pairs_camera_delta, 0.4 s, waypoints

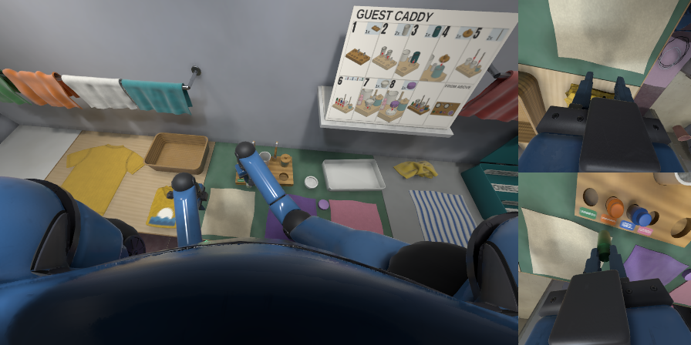R -52 27 845, 0 47 88, 91 -37 20, 20. L -263 142 802, 0 47 88, -7 88 -47, 41. Base. Camera 901, 0 -47 -88

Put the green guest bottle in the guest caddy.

R: position x=-37 y=-39 z=+19 rotation rx=+0.3 ry=-3.3 rz=-5.8 grip=-6 | L: position x=+0 y=+0 z=+0 | base forward=+0 left=+0 turn_left=+0.0
